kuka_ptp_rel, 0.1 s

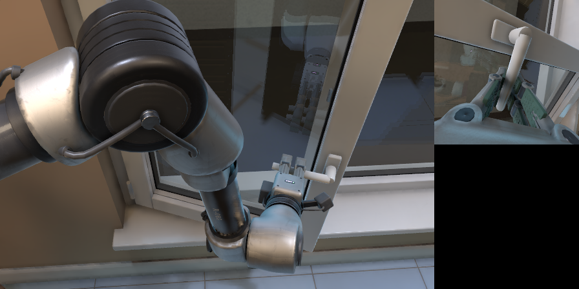R joints 40 63 107 -61 -65 -80, 886 -398 764, 90 29 -34, -33 -9 -94, 16. Camera 369 -556 1434, 54 37 -75, 56 -83 0

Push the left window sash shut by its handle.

PTP_REL {A1 -0.77, A2 1.13, A3 -3.91, A4 -3.32, A5 1.11, A6 3.05}
GRIP(0.0)
